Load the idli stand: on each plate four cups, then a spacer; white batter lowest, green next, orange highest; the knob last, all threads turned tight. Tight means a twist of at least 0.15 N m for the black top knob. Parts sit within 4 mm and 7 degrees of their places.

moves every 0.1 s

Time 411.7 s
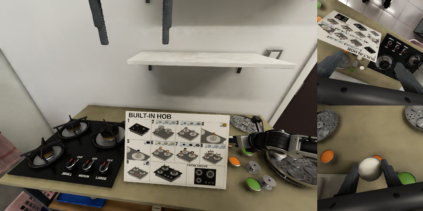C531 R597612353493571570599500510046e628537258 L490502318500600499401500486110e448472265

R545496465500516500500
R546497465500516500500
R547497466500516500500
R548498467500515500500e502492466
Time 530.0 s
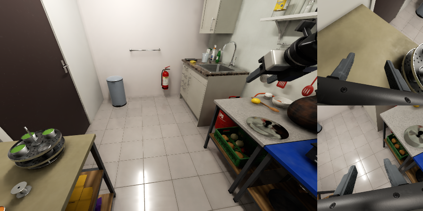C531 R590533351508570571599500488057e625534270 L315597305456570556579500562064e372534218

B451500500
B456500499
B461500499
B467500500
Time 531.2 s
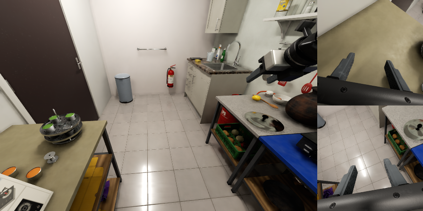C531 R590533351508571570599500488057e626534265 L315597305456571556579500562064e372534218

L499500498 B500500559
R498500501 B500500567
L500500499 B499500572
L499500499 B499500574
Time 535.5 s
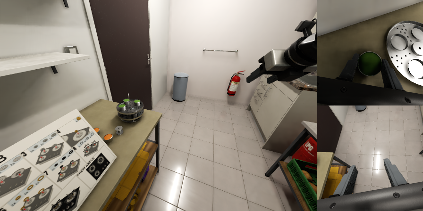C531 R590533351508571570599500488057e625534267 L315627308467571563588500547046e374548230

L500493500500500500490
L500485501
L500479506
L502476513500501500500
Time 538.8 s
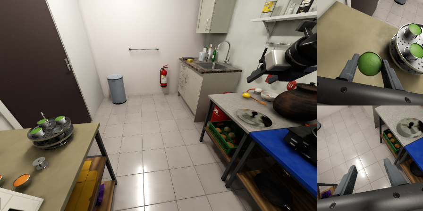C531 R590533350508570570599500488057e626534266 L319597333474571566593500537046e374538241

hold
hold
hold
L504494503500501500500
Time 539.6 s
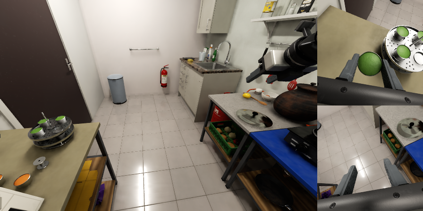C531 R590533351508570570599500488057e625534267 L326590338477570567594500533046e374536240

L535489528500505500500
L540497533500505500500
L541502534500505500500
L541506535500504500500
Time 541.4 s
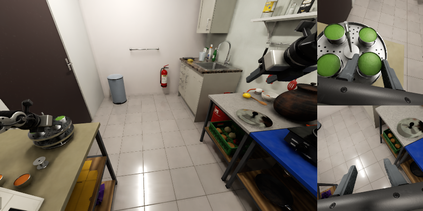C531 R590533351508571570599500488057e625534267 L364601371487570570598500518046e386541265

L500509500
L500511500
L499510499
L499506499
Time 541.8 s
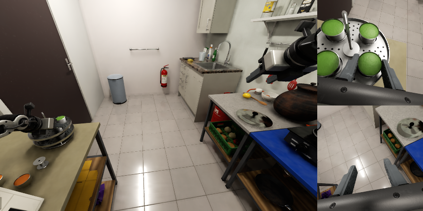C531 R590533351508571570599500488057e625534267 L363605370487570570598500518046e386543266

L500502500499500500511
L500500500
hold
hold
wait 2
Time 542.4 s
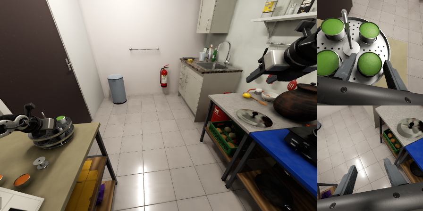C531 R590533351508570570599500488057e625534267 L363605370487571569598500518057e387543266

L500491500e498493500
L499482499500501500500e496486496
L496473495501505500500e491487488
L491472488500510500503
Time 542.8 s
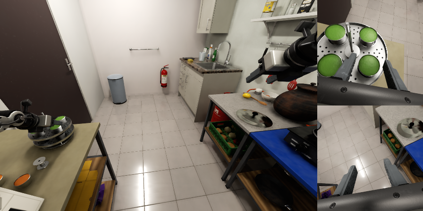C531 R590534351508570570599500488057e625534267 L363599370489570570599500515057e385539264

L481476476499515500500
L473482467500517500500
L471490464500516500500
L474495468500514500500
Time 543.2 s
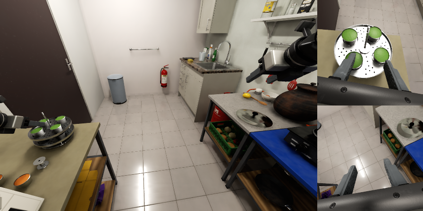C531 R590533351508570570599500488057e625534267 L353591357505571571600500493060e379540254

L480498476500510500500
L487499484500506500500
L494499492500503500500
hold
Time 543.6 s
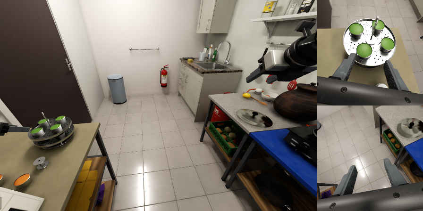C531 R590533351508570570599500488057e625534267 L347590350512570570599500483060e378541251

L500501500
hold
B500500501
B500500508
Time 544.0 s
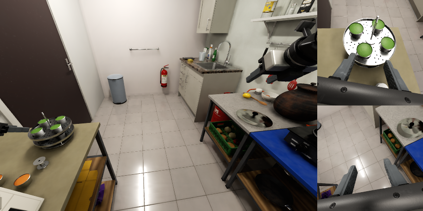C531 R590533351508570570599500488057e625534267 L347590350512570570599500483060e378541251

B500500521
R499500500 L499500499 B500500535
R498500500 L498500499 B500500549
R498500501 L498500499 B500500560
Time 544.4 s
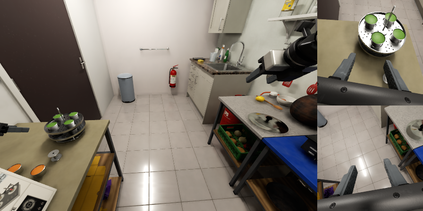C531 R590534351508571570599500488057e625535267 L346590349512571570599500483060e378541251

L499500499 B500500568
B500500572
B500500574
L500500500 B500500572
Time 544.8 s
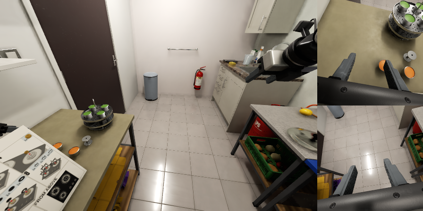C531 R590534351508571570599500488057e625535267 L346590349512570570599500483060e378541251

B500500567
B500500558
B500500548
L501500501 B500500535
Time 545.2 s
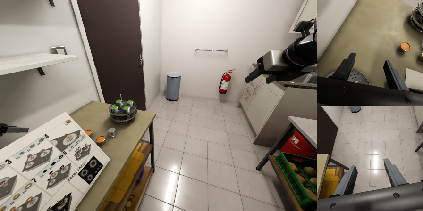C531 R590533351509571570599500488057e625535267 L346590349512570570599500483060e378541251

R501500499 B500500521
L502500501
R502500499 L502499502
hold
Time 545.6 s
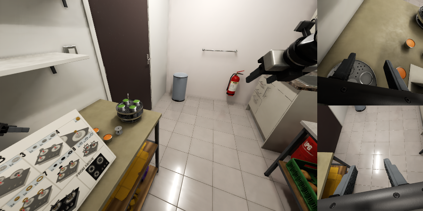C531 R590533351508571570599500488057e625535267 L347590350512570570599500483060e378541251

L500500500
hold
hold
hold
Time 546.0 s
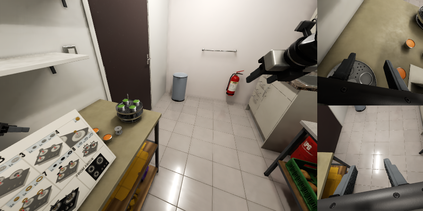C531 R590533351508570570599500488057e625534267 L347590350512570570599500483060e378541251

L499506494
L497512487
L494519478501500500500
L492524471
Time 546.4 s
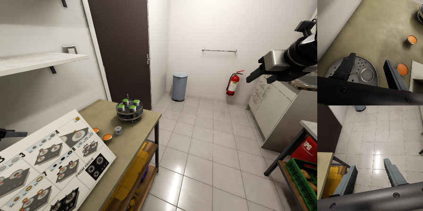C531 R590533351508571570599500488057e625534267 L345595345512570570599500483060e376542246

L490526463501501500500
L488525458
L487524454500501500500
L489522453
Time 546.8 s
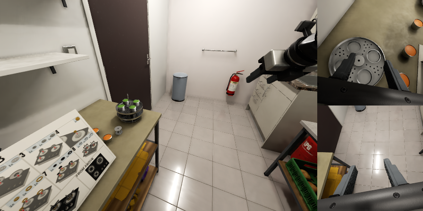C531 R590533351508571570599500488057e625534267 L341605327513570571598500482060e374544233

L489520452499501500500
L490519452
L491516456499502499500
L492513462
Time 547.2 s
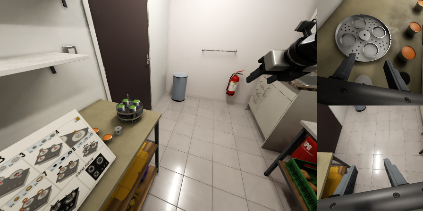C531 R590533351508570570599500488057e625534267 L336613307514570570598500481060e372541222

L494510472
L497507481
L499504491
hold
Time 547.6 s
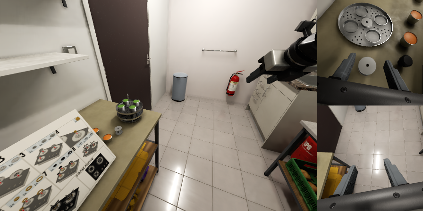C531 R590533351508570570599500488057e625534267 L335616299514570570598500480060e372540219

L500500500
hold
hold
L500505501
L500511501
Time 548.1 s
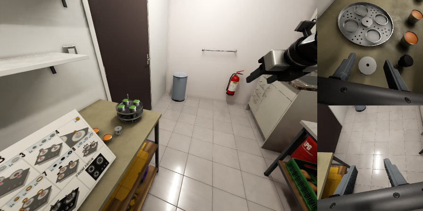C531 R590533351508570570599500488057e625534267 L334618299514570569598500480060e372540220

L500516501500501500500
L499516501
L500514501
L500511501
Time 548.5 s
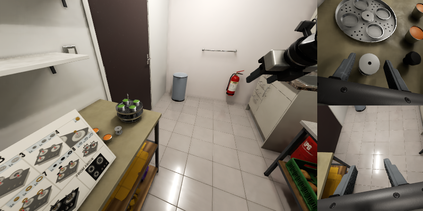C531 R590533351508571570599500488057e625534267 L334624299515571569598500479060e373545223

L500506500
L500502500
hold
hold
L500500500500500500460
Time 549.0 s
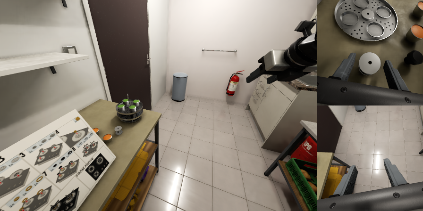C531 R590533351508570570599500488057e625534267 L334625299515570569598500479060e373546224

L500500500500500500460
L500500500500500500460
L500500500500500500490
L500495500500500500490
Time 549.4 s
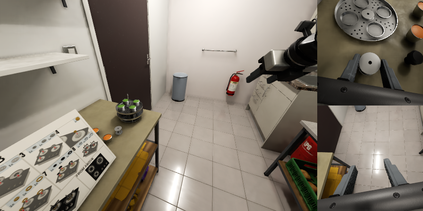C531 R590533351508571570599500488057e625534267 L334625299515571569598500479043e373546224

L500487501500500500490
L500479506500498501500
L501476515500496500500
L502473526500493500500
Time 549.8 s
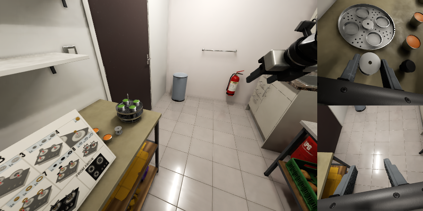C531 R590533351508570570599500488057e625534267 L335616303512571570599500483043e372542221

L502470536500491500500
L503468542500490500500
L504466544500489500500
L503467542500488500500
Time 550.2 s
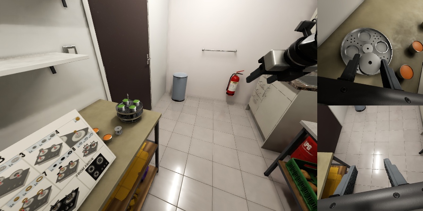C531 R590533351508571570599500488057e625534267 L336602321501571571600500498043e372540224

L503470537500489500500
L502476529501491500500
L501482521501494500500e501497511
L501489512500496500500e500497509
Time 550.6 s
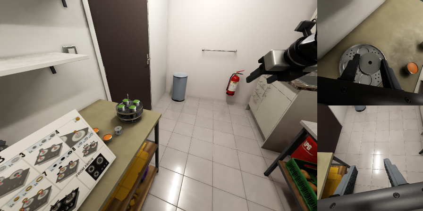C531 R590533351508570570599500488057e625535267 L337593332493570571600500509043e373540230

Le500496503
L500500500
hold
hold
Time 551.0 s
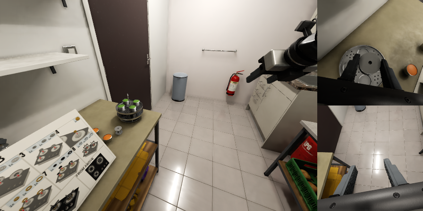C531 R590533351508571570599500488057e625534267 L337592333493571570599500511043e373538231

B500500496
B500500483
B500500466
R502500499 L502499502 B500500450
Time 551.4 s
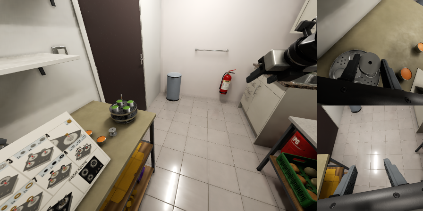C531 R590533351509571570599500488057e624534269 L337593333493571570599500510043e373539229

B500500439
L501500501 B500500434
L500500500 B500500434
L500500500 B500500440
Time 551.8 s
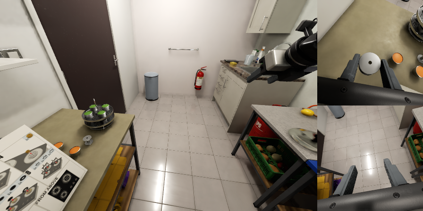C531 R590533350508570570599500488057e624534269 L337593333493571570599500510043e372539229

B500500451
B500500466
L499500499 B500500483
R499500501 L498500498 B505500488
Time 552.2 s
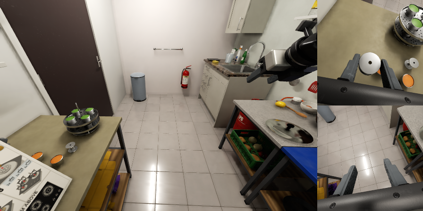C531 R590533350508570571599500488057e625534267 L337593333492571570599500511043e373539231

B514500477
B523499459
R501502502 L502501504 B528499448
R502501500 B528499449
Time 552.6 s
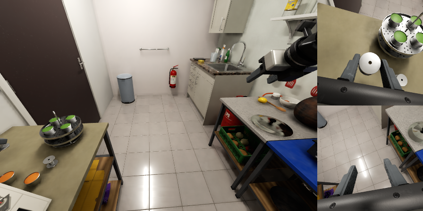C531 R590534350508571570599500488057e625534267 L337593333493571570599500510043e373539227

B522499461
R499499499 B511499480
hold
R499499498 L499498496
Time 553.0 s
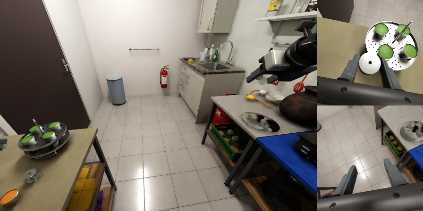C531 R590533350508571570599500488057e625534267 L337593333492571570599500511043e373539232

hold
hold
hold
hold
R500499500
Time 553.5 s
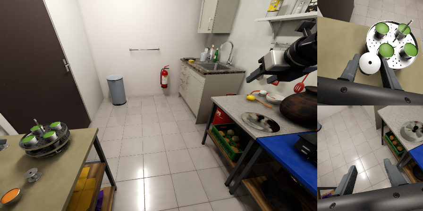C531 R590533350508570570599500488057e625534267 L337593333493571570599500510043e373539231

hold
hold
L504495505500497500500
L510491510500494500500
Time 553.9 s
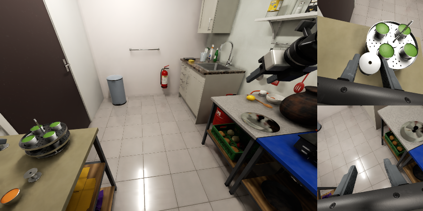C531 R590533351508571570599500488057e625534267 L338592334492571570599500512043e373538231

L517486517500490500500
L522481522500487500500
L527477526500485500500
L529476527500483500500
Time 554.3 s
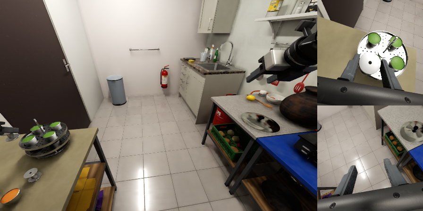C531 R590533351508570570599500488057e625534267 L347585342480571567596500529043e373536235

L527477525501483500500
L524479522501485500500
L518485516500489500500
L512490511500493500500
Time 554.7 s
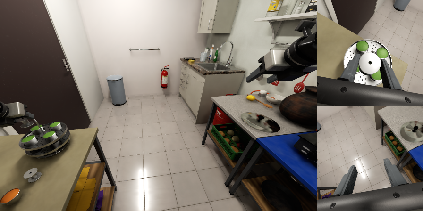C531 R590533351508571570599500488057e625534267 L357576351466571562588500548043e376535245

L505496505
L501498501
hold
hold
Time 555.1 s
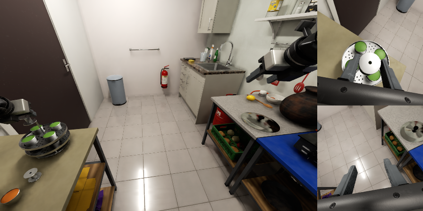C531 R590533351508570570599500488057e625534267 L358575353464571561586500551043e376535247

hold
L496501507
L492501514
L490501519500499500500
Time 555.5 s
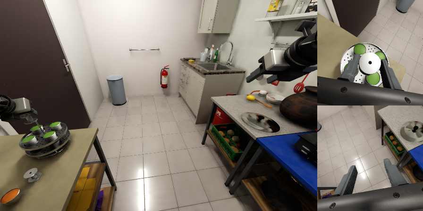C531 R590533351508571570599500488057e625534267 L356575357464571561586500551043e377535250

L490501519
L493502514
L495504508
L498506503
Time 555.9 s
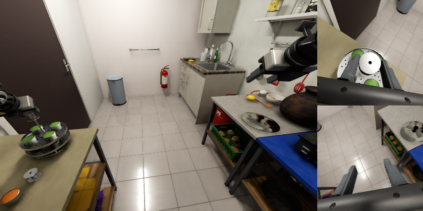C531 R590533351508571570599500488057e625534267 L353577362464571561586500551043e380536257

L500507500
hold
L500501500
L500500500
hold
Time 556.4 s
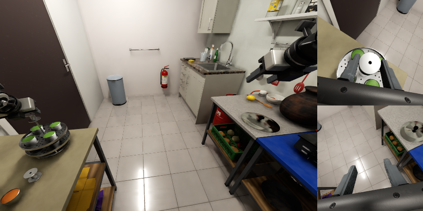C531 R590533351508571570599500488057e625534267 L353578362464571561586500551043e380537257

hold
L500503500
L500506500
L500509500
L500509500
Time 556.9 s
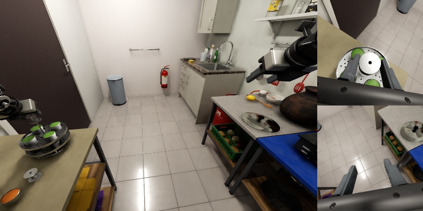C531 R590533351508571570599500488057e625534267 L353581362464571561586500551043e381538257

L500506500
L500504499
hold
hold
L499501499
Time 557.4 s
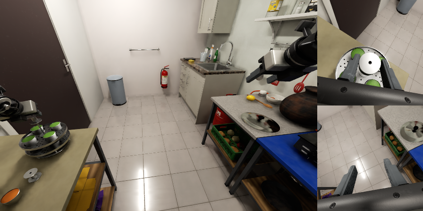C531 R590533351508570570599500488057e625534267 L353581362464570561586500551043e380538257

L499498499
hold
hold
L500502500
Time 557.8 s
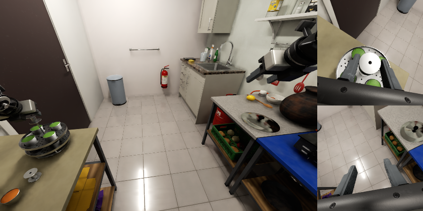C531 R590533351508571570599500488057e625534267 L353581362464571561586500551043e380538257

L500505500
L500505500
hold
hold
L500501499
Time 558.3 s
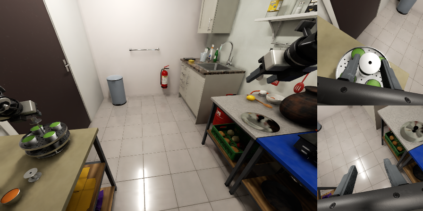C531 R590533351508570570599500488057e625535267 L353581362464570561586500551043e380538257

L500498499
hold
hold
L500502499
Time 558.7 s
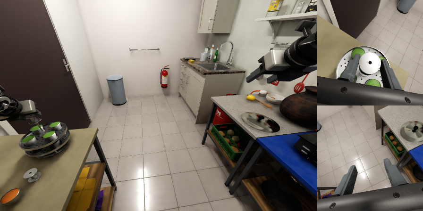C531 R590533351508571570599500488057e625534267 L353581362464571561586500551043e380538257

L500505499
L500505499
hold
hold
L500501500
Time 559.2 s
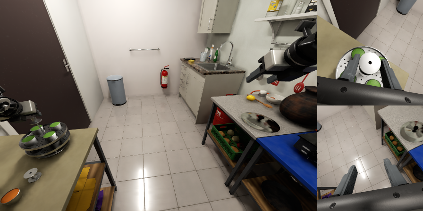C531 R590533351508570570599500488057e625534267 L353581362464570561586500551043e380538256

L501498500
L501497500
L501498500
L501502500
